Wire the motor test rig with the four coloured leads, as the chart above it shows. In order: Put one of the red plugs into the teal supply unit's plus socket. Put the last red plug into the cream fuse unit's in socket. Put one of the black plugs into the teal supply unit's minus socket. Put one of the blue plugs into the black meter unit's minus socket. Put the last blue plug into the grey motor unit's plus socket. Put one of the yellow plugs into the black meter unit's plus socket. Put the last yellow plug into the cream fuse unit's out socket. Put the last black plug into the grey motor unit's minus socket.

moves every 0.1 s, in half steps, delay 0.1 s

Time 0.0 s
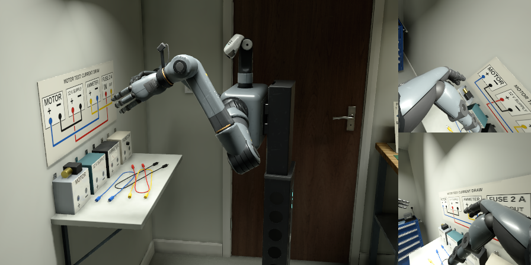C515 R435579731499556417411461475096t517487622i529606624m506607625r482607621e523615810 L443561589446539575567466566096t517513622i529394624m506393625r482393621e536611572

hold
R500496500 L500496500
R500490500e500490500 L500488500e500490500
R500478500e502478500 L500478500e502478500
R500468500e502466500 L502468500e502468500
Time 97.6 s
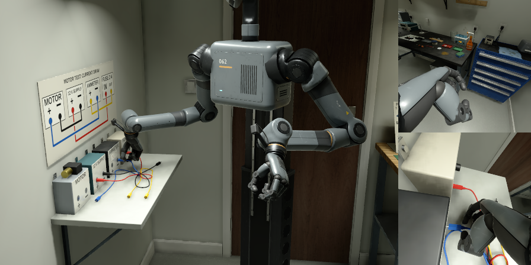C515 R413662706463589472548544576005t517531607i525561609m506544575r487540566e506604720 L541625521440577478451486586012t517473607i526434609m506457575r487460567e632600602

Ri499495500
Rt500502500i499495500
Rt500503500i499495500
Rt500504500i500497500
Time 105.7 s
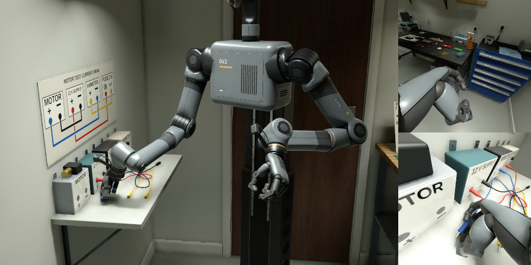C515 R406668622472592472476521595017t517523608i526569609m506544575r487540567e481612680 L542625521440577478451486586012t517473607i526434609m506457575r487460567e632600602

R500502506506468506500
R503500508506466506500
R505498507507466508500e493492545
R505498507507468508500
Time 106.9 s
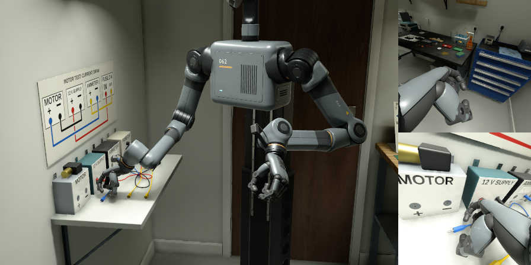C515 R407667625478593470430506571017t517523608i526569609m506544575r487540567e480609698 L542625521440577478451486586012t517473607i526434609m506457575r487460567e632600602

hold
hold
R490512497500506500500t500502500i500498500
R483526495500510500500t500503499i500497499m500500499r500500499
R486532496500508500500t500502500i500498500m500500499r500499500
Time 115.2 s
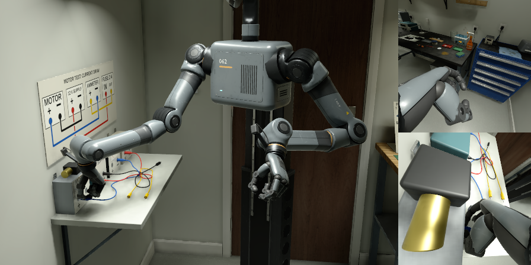C515 R394662600471591470551541576000t516533607i525555609m506545563r486543556e468596643 L542625521440577478451486586012t517473607i526434609m506457575r487460567e632600602

Rt502507497i499493495
R496500501t502508497i499492495
R494500502t502510496i499490494
R492500501t503511495i499489493
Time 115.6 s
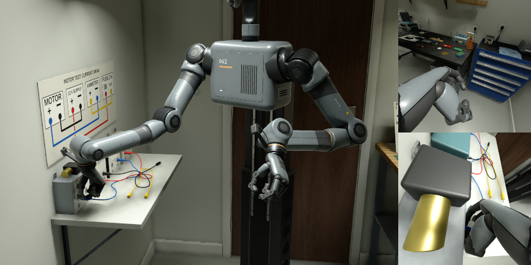C515 R394662600471591470551541576000t515533607i525555609m506545563r486543556e468596643 L542625521440577478451486586012t517473607i526434609m506457575r487460567e632600602

R490500501t504512494i499488492
R487500500t504513494i499487491
R487500500
hold
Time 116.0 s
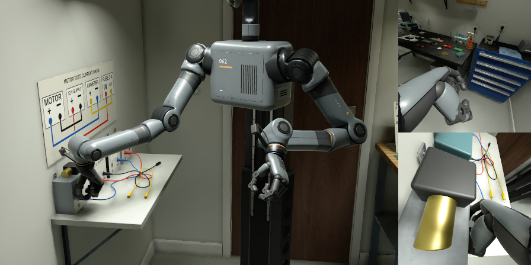C515 R393662600471591470551541576000t514534607i525555609m506545563r486543556e466595643 L542625521440577478451486586012t517473607i526434609m506457575r487460567e632600602

hold
hold
R496500499t503507497i500492495
R498500501t500501500i500499500
R500500500t500499500i500501500
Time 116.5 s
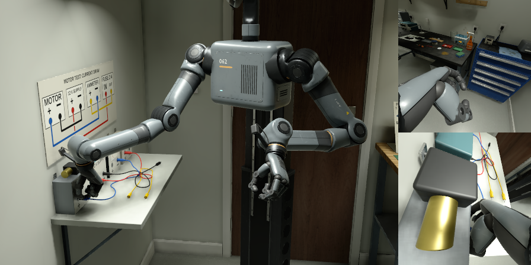C515 R393662600471591470551541576000t514534607i525556609m506545563r486543556e466595643 L542625521440577478451486586012t517473607i526434609m506457575r487460567e632600602

R504502499t500498500i500502500
R514504497t500497500i500502500
R524504496t500497500i500503500
R530504496t501494501i501508500m500499504r500499503
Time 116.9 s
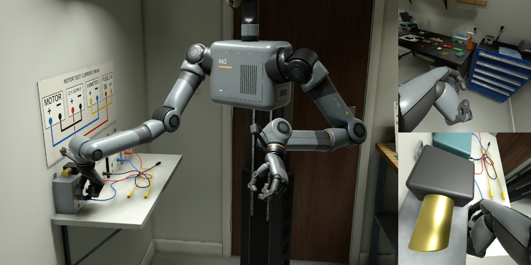C515 R394662600471591470551541576003t514532607i525558609m506545563r486543556e467596643 L541625521440577478451486586012t517473607i526434609m506457575r487460567e632600602

R528504494t502495501m500499507r500498506
R516502498t502498501i500504500m500498507r500498508
Rt502500500m500500506r500499506
Rm500500505r500499504
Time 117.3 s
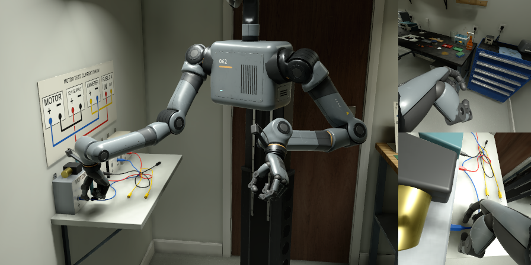C515 R399663599471591470551541576010t516528608i526565609m506543570r487541563e471599644 L542625521440577478451486586012t517473607i526434609m506457575r487460567e632600602

Rt501500500r500500503
hold
R500500500r500500501
Rt500505500i499495500
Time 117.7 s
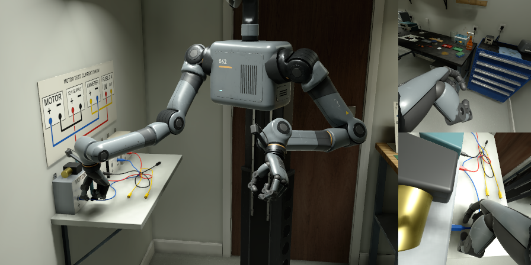C515 R399663599471591470551541576009t517528608i526564609m506543574r487540567e471599644 L541625521440577478451486586012t517473607i526434609m506457575r487460567e632600602

hold
Ri499495500
Ri499495500
Ri499495500
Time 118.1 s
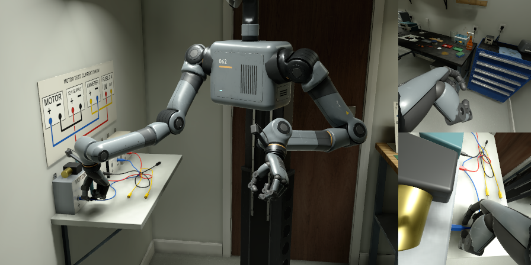C515 R399663599471591470551541576002t517532608i525559609m506543575r487540567e471599644 L541625521440577478451486586012t517473607i526434609m506457575r487460567e632600602

Rt500502500i499495500
Rt500503500i499495500
Rt500504500i499495500
Rt500501500i500500499
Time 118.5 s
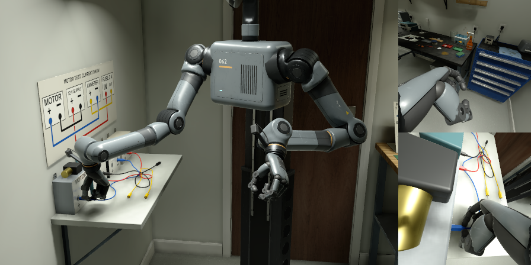C515 R399663599471591470551541576000t517534608i524553610m506543575r487540567e471599644 L541625521440577478451486586012t517473607i526434609m506457575r487460567e632600602

Rt501508496i499492495m500500499r500500499
Rt503516491i499485489m500500497r500500497
Rt504521487i498480485
R497500499t504520488m500500497r500500497
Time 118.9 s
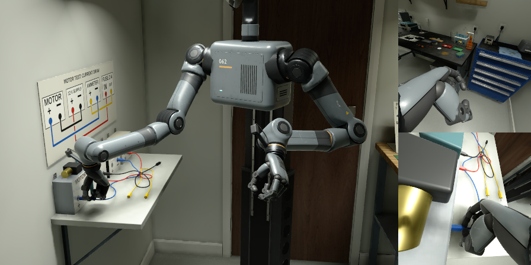C515 R399663599471591470551541576000t516537607i524551608m506544573r487540565e471599644 L541625521440577478451486586012t517473607i526434609m506457575r487460567e632600602

R493498498t505519489m500500497r500500497
R487498500i499482487m500500497r500500497
R483498500t506518490m500500497r500500497
R478498499m500500497r500500497
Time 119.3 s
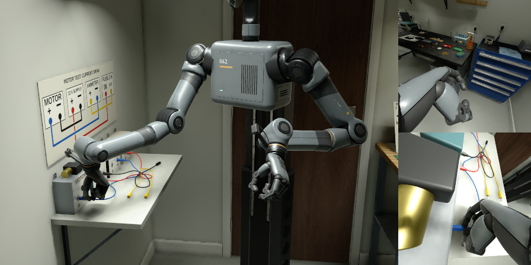C515 R398663599471591470551541576000t515538606i524551608m506544569r487540561e470598643 L542625521439576478451486586012t517473607i526434609m506457575r487460567e632600602

R475498501
R471498502t507518490m500500497r500501498 L494500500
R472498499
R472498499
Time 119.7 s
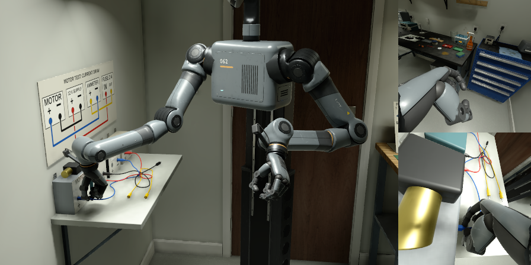C515 R397663599472591470551541576000t514539606i524551608m506544566r487541558e469596643 L542625521439576478451486586012t517473607i526434609m506457575r487460567e632600602

R472498499m500501498r500501499
R470498500
L489500500
hold
hold
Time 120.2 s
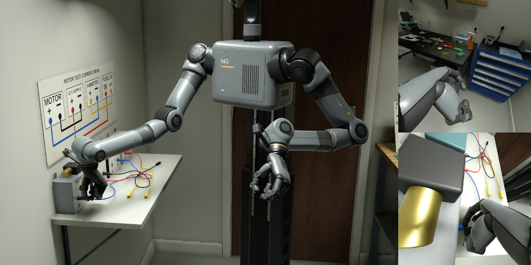C515 R397663599472591470551541576000t514540606i524552608m506545563r487542557e468596642 L543625521439576478451486586012t517473607i526434609m506457575r487460567e632600602

R478500499
R485500501
R492500501
R498500501
R501500497 L498500501
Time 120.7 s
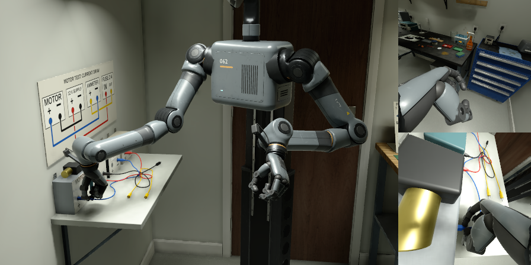C515 R397663599471591470551541576000t514540606i524552609m506545563r487542557e469597643 L542625521439576478451486586012t517473607i526434609m506457575r487460567e632600602

R501500497 L500500500
R502500499
R499500498
R498498494t506516491i499482486r500501499 L502500499
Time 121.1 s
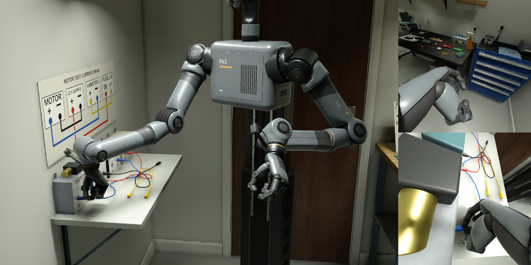C515 R398663600471591470551541576000t514543605i524548607m506545563r487542557e470598644 L541625521439577478451486586012t517473607i526434609m506457575r487460567e632600602

hold
Ri499483487
Rt505508495i499490491m500500503r500499502
R501498496t504494501i501505499m500500506r500497506
